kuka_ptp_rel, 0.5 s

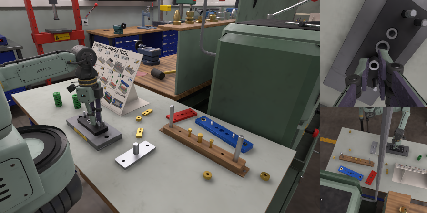R joints -107 102 78 112 -107 -96 52, 513 329 68, 0 -2 -100, 86 51 -1, 13. Torso joints 612. Base. Camera 198 -308 485, 65 60 -47, 68 -73 2

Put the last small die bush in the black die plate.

PTP_REL {A1 0.31, A2 -0.73, A3 -0.51, A4 -0.04, A5 0.49, A6 -0.78, A7 8.29}
GRIP(0.4)
